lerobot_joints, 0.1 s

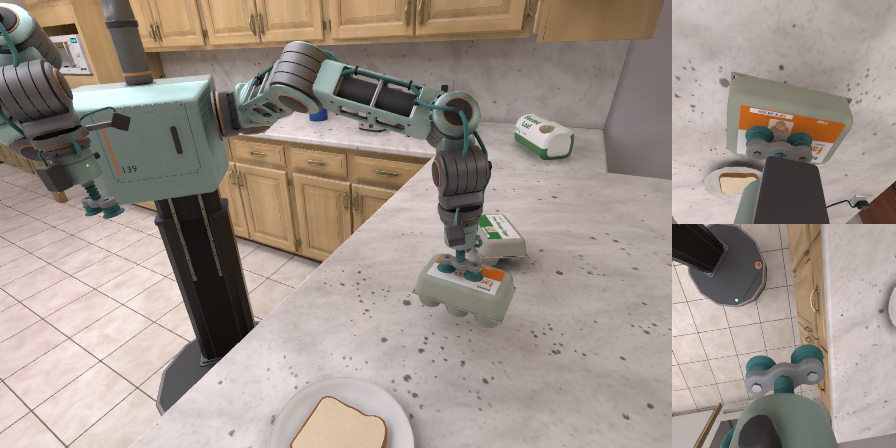R joints 140 9 60 103 49 -43 49, 461 -11 275, -2 12 -99, 63 77 8, 40. L joints 110 12 -58 61 -60 -31 143, 602 560 120, 8 8 -99, 75 65 11, 0. Torso joints 751. Camera 1056 246 517, -86 18 -48, 24 97 -6
{"right_j1.pos": 139.8, "right_j2.pos": 8.5, "right_j3.pos": 60.5, "right_j4.pos": 103.3, "right_j5.pos": 48.6, "right_j6.pos": -43.2, "right_j7.pos": 49.3, "right_grip.pos": 100, "left_j1.pos": 110.3, "left_j2.pos": 11.6, "left_j3.pos": -57.9, "left_j4.pos": 61.5, "left_j5.pos": -59.8, "left_j6.pos": -31.2, "left_j7.pos": 142.7, "left_grip.pos": 0, "t1.pos": 751.2}

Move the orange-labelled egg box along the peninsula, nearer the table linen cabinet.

{"right_j1.pos": 139.8, "right_j2.pos": 8.6, "right_j3.pos": 60.5, "right_j4.pos": 103.5, "right_j5.pos": 48.6, "right_j6.pos": -43.0, "right_j7.pos": 49.4, "right_grip.pos": 100, "left_j1.pos": 113.1, "left_j2.pos": 3.6, "left_j3.pos": -58.5, "left_j4.pos": 75.1, "left_j5.pos": -57.2, "left_j6.pos": -28.0, "left_j7.pos": 147.3, "left_grip.pos": 0, "t1.pos": 751.3}
